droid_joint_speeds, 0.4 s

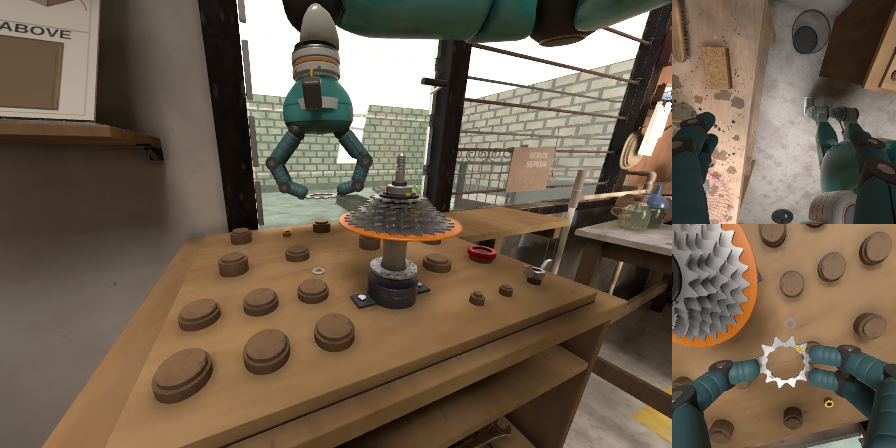R joints 108 70 -73 109 100 -91 1, 475 -194 126, -3 -2 -100, 46 89 -3, 41, tips 0 -29 130, 12 29 131, -12 29 131. L joints 59 137 -7 111 -39 102 -64, 301 367 361, 0 0 -100, 0 -100 0, 126, tips 0 75 145, 12 -74 147, -12 -74 147. Torso joints 404. Base. Head -30 16. Camera 179 -47 180, 83 -48 -27, -50 -87 0

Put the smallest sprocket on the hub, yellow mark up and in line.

[0.17, 0.33, 0.25, 0.39, 0.42, -0.34, -1.15, 0.79, 0.000, 0.000, 0.000, 0.000, 0.000, 0.000, 0.000, 0.000, 0.000, -0.02, -0.01, 0.00, 0.01, -0.01, -0.02, 0.01, 0.00, 0.000, 0.000, 0.000, 0.000, 0.000, 0.000, 0.000, 0.000, 0.000, 0.005, 0.000, 0.000, 0.000, 0.00, 0.00]
